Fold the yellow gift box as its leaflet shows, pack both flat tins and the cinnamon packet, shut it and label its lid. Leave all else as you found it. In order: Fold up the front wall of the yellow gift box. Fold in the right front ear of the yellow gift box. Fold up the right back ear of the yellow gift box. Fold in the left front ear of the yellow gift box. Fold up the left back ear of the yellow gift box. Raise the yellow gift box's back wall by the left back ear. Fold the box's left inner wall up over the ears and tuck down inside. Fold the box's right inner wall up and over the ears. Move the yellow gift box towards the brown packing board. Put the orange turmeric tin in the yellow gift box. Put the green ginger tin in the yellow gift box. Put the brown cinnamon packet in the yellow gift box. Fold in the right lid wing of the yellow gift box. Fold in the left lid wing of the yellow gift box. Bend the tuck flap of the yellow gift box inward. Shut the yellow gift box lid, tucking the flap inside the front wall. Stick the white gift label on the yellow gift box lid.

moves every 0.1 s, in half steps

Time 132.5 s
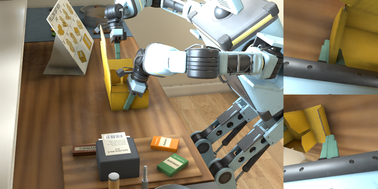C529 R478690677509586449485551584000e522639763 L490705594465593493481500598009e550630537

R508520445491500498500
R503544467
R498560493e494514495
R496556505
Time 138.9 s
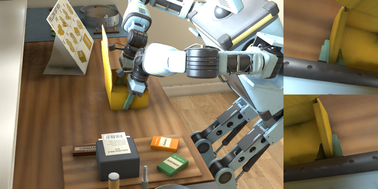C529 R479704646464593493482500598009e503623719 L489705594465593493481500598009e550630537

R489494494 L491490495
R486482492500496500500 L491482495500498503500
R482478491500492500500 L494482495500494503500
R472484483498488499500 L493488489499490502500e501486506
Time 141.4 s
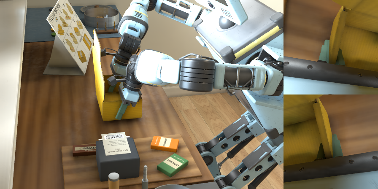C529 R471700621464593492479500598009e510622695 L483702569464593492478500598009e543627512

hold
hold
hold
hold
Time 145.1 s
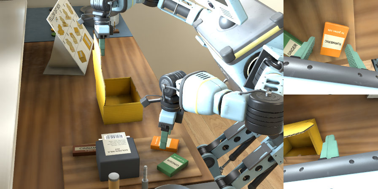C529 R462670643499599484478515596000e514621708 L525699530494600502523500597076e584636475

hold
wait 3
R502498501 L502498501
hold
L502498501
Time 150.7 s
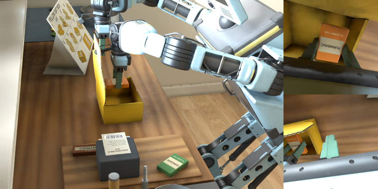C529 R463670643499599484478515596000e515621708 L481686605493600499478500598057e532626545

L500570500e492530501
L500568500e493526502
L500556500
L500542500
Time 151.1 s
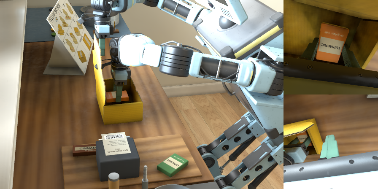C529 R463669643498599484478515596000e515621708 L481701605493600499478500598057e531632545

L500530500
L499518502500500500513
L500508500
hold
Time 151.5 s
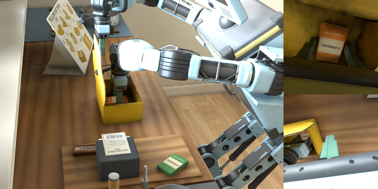C529 R463670643499599484478515596000e515621708 L481706605493600499478500598070e530635546

hold
hold
hold
L500480500
L500456500
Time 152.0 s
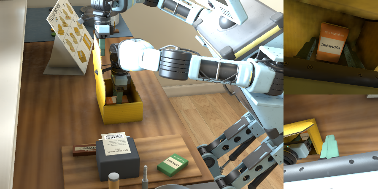C529 R463670643499599484478515596000e515621708 L481706605493600499478500598070e530634545

L500428500
L501410498e510450503
L501402498
L506408492500498500500
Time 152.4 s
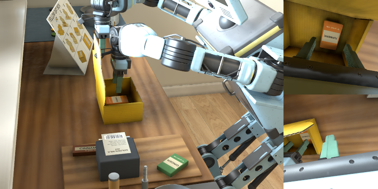C529 R463670643499599484478515596000e515621708 L481686605493600499478500598070e533625545

L520436462500492500500
L534472428500488500500e523472422
L545494403501484498500e532478398
L550504397501482498500e539484396
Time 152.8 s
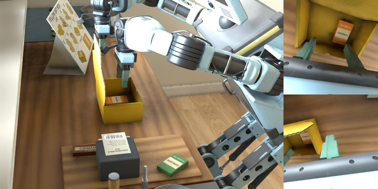C529 R463670643499599484478515596000e515621708 L487678591493600498470499595070e538618530

L551508393500482497500e545492398
L551508393498482499503e552496401
L551508393500480500500e558500403
L551508393501482498500e563504410
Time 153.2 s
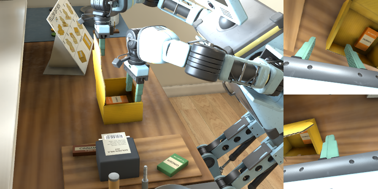C529 R463670643499599484478515596000e515621708 L497679571493600498459499591073e549617508

L551508393500482497500e569506415
L553508394498482499500
L551506395500482500500
L552508391498480499500e580542423
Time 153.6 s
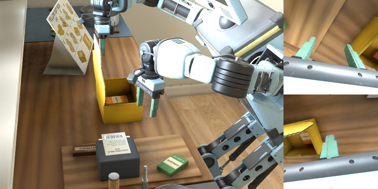C529 R463670643499599484478515596000e515621708 L510681544494600497445499583073e566620489

L551508393498482499500e584544431
L550508391498482499503e593534440
L551506393500482500500e592540450
L550510397500482500500e590552456
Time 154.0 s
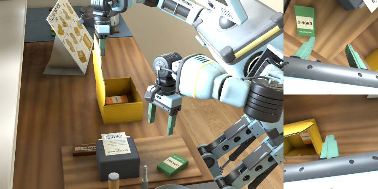C529 R463670643499599484478515596000e515621708 L521682521494600496434499575076e586630476

L544520408498484499500
L536530424498486499500
L521550453
L510564477500496500500
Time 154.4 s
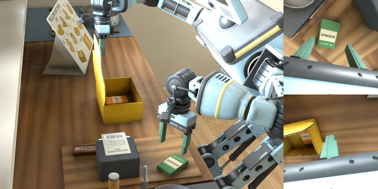C529 R463670643499599484478515596000e515621708 L529689505495600495427499568076e600639471

L503560492
L498544499
L499522502
L500506500
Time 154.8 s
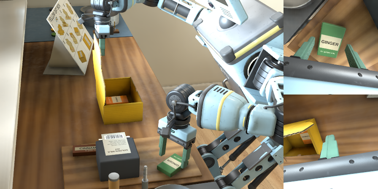C529 R463670643499599484478515596000e515621708 L530699504495600495426499567076e601642470

hold
hold
L500512500498500499500
L500522500498502499500
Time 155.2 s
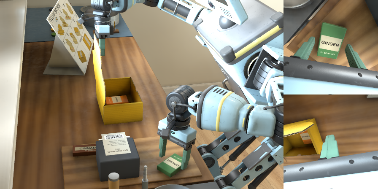C529 R463670643499599484478515596000e515621708 L530701504495600495426500567076e601642470

L500524500
L500520500
L502514501
hold
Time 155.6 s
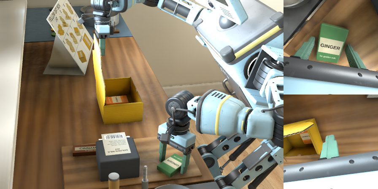C529 R463670643499599484478515596000e515621708 L530705504495600495427500568076e600643470

L500500500
L500498500500500500476
hold
hold
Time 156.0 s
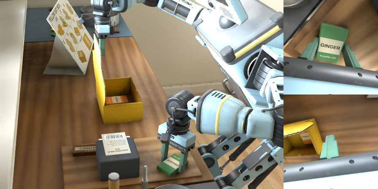C529 R463670643499599484478515596000e515621708 L530704504495600495427500568058e600643470

hold
hold
hold
L500484500500500500494
L500462500
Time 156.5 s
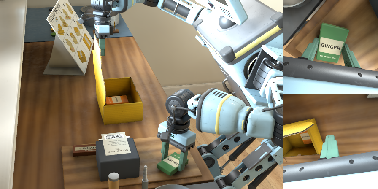C529 R463670643499599484478515596000e515621708 L530702504495600495427500568057e601643470

L500438500e503478502
L500422500
L496418505
L493426512500502500500
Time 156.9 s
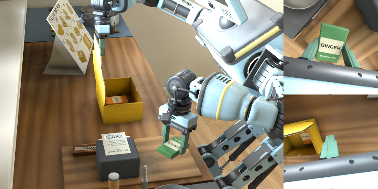C529 R463670643499599484478515596000e515621708 L530688504495600495427500568057e601638471

L481446534500508500500
L468468557498512499500
L458486576498516499500e427466524
L454498588500518500500e423466531
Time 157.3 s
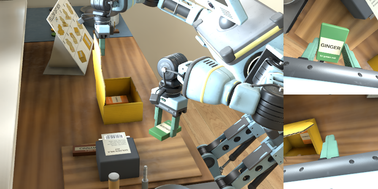C529 R463670643499599484478515596000e515621708 L522680518495600495434501575057e589632474

L451502591502518501500e420470537
L451504591502518501500
L452504590500520500500
L450502593500520500500
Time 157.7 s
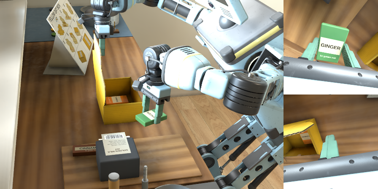C529 R463670643499599484478515596000e515621708 L511680538495600495446501584057e571627484

L450502593500520500500e423486559
L452500590502518501500e431486563
L451502591502518501500e433492567
L452502590500518500500e434498571
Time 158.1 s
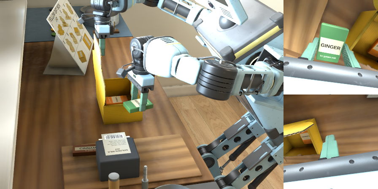C529 R463670643499599484478515596000e515621708 L502681555494600497456501590057e555624498

L452502590500520500500e439500574
L451502591502520501500e447496578
L451502591502518501500
L453500585499518502500
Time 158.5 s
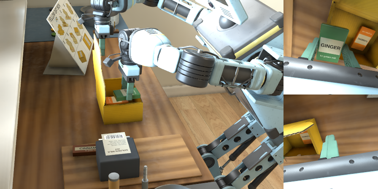C529 R463670643499599484478515596000e515621708 L491681575494600498470500595057e542624516

L463500570499516502500
L473500550502510501500
L486500524502504501500
hold
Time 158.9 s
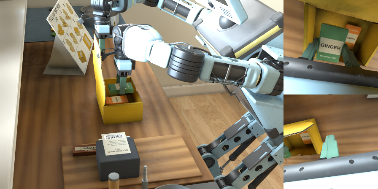C529 R463670643499599484478515596000e515621708 L485682587493600498478500598057e536626527

hold
hold
L498512499500502500500
L497528498
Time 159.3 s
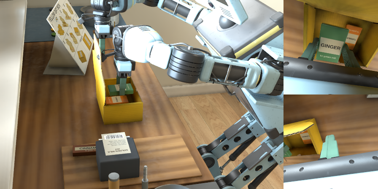C529 R463670643499599484478515596000e515621708 L485684587493600498479500598057e536626527

L498548496
L500562497e495524496
L500570500e494530498
L500568500e493532499
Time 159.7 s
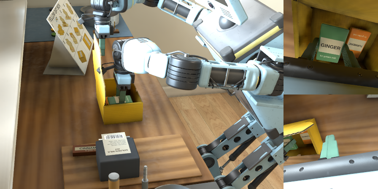C529 R463670643499599484478515596000e515621708 L485695586493600498479500598057e535632526

L500558500e496528499
L500542500e496518502
L500528500e498516499
L500516500500500500513e498512499
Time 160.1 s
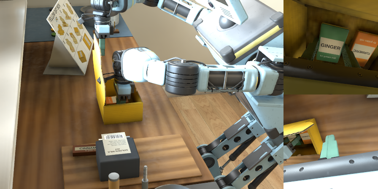C529 R463670643498599484478515596000e515621708 L485706586493600498479500598057e534637526

L500508500e500502500
hold
hold
hold
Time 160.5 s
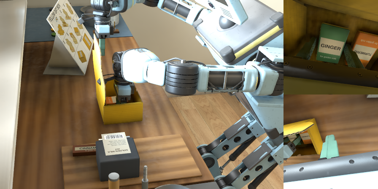C529 R463670643499599484478515596000e515621708 L485706586493600498479500598070e534638526

hold
L500478500
L500452500
L500424500
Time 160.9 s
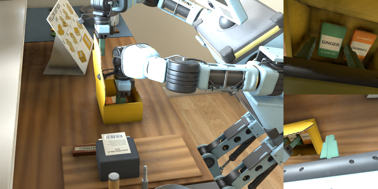C529 R463670643499599484478515596000e515621708 L485700586493600498479500598070e534635526

L501406498
L502396497e513448500
L507406488500500500496e515452494
L519436454500502500500e525466461
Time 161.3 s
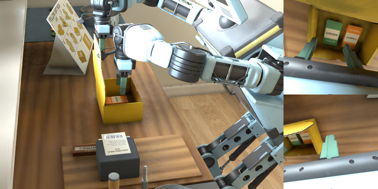C529 R463670643499599484478515596000e515621708 L486678584493600498479500598066e537625525

L531470418500502500495e538484426
L538488393500502500500e550494407
L542494385500502500496e560498404
L542498385
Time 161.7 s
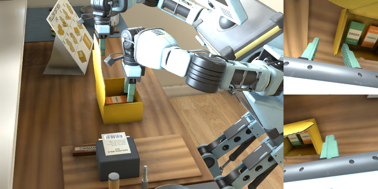C529 R463670643499599484478515596000e515621708 L494676561493600499480500598057e548623506

L538496390498502499497
L518496400
L491498414500502497500
L448500436e497506500
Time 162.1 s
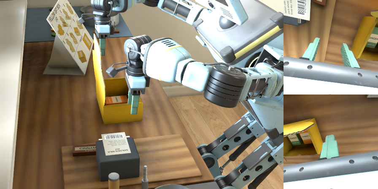C529 R463670643498599484478515596000e515621708 L496675540493600499482500598054e559626493

L415500456500502500500e471500528
L397498470499504502500
L390500475
L400506482
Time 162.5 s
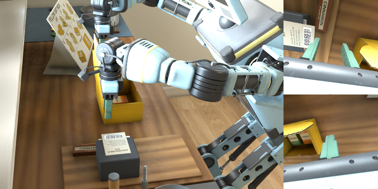C529 R463670643498599484478515596000e515621708 L474675533494600499484500599054e550628502

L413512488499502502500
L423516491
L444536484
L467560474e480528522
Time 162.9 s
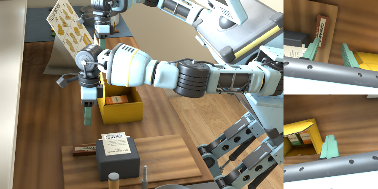C529 R463670643499599484478515596000e515621708 L461680530493600499485500599054e540632515

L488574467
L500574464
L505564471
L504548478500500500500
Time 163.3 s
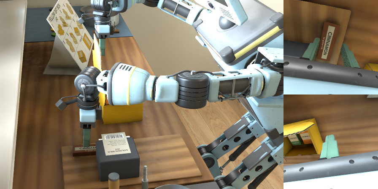C529 R463670643499599484478515596000e515621708 L460695523493600499485500599054e540640512

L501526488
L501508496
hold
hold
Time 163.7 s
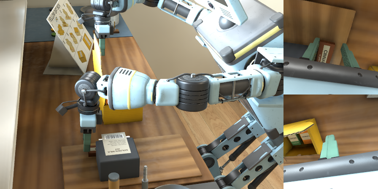C529 R463670643499599484478515596000e515621708 L460699521493600499485500599054e540642511

L507500498501502496500
L514502495501502493500
L517502495502502491500
L514504495502500491500
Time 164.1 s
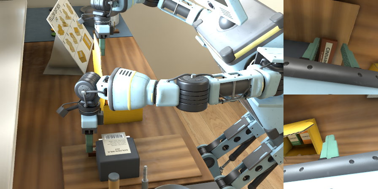C529 R463670643499599484478515596000e515621708 L463699520498600500486500599054e541642511

L508508496
L503512500500500497500
L500516500
L500520500
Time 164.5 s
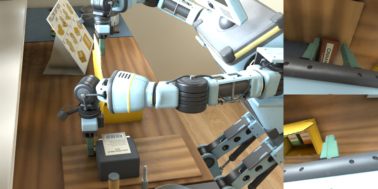C529 R463670643499599484478515596000e515621708 L464701520500600500486500599054e540643511

L500518500
L500514500
hold
L500502500
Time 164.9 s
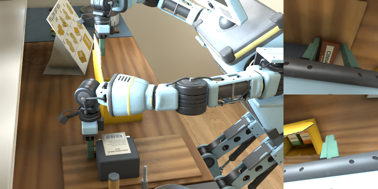C529 R463670643499599484478515596000e515621708 L464704520500600500486500599054e540645511

L500500500500500500497
hold
L500500500500500500497
hold
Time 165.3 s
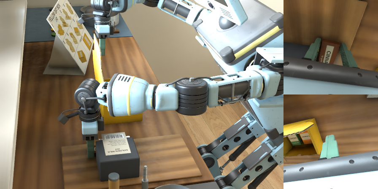C529 R463670643499599484478515596000e515621708 L464704520500600500486500599049e540645511

L500500500500500500497
hold
L500500500500500500497
hold
